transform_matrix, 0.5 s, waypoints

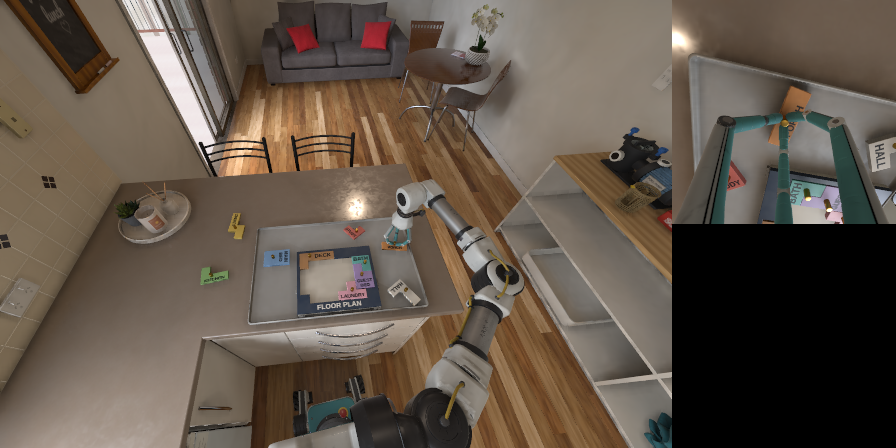R 622 -392 32, 0 0 -100, -92 39 0, 7, tips 0 -9 198, 9 5 199, -10 5 199. Base. Camera 88 -25 960, 59 -12 -80, -20 -98 0
matrix: -0.393 -0.919 0.003 0.622 -0.919 0.393 -0.004 -0.392 0.003 -0.005 -1.000 0.032; gripper: 0.007; thumb: 0.000 -0.009 0.198; index: 0.009 0.005 0.199; middle: -0.010 0.005 0.199
base: 0.000 0.000 0.000

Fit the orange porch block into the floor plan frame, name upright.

matrix: -0.381 -0.924 0.004 0.599 -0.924 0.381 -0.003 -0.345 0.001 -0.005 -1.000 0.080; gripper: 0.005; thumb: 0.000 0.003 0.194; index: -0.010 -0.006 0.191; middle: 0.009 -0.005 0.191
